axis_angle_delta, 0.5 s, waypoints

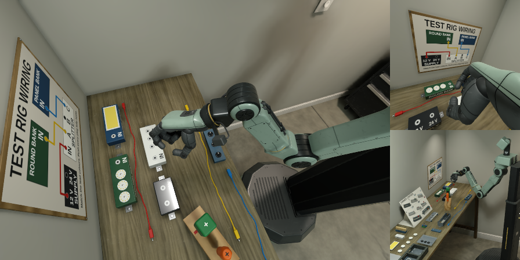R 742 -34 219, 30 34 -89, 87 -48 10, 12, tips 22 34 129, 24 78 131, 8 52 90, -14 48 79. Base. Camera 704 187 738, -8 -49 -87, -100 7 5

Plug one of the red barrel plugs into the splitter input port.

position: 4.9 13.4 -8.7; rotation: -0.11 0.33 0.94 21.2; gripper: 1.2; thumb: 0.0 0.0 0.0; index: 0.0 0.0 0.0; middle: 0.0 0.0 0.0; ring: 0.0 0.0 0.0
